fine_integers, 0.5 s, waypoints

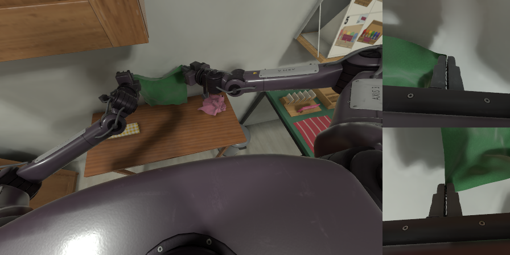R 631 -85 1046, 85 42 -31, -44 90 0, 2. L 625 159 1047, 96 2 -29, 29 0 96, 2. Base. Head -12 63. Camera 119 -13 1457, 44 -9 -89, -20 -98 0
63069,-8521,104590,-4258,18538,3121,181,62482,15901,104686,14158,14406,10668,179,0,0,0,-2011,11005

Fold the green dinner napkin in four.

57972,-8730,100407,-4318,18573,3055,432,57438,15943,100525,14395,14637,10442,337,-14,5,1,-2009,11004
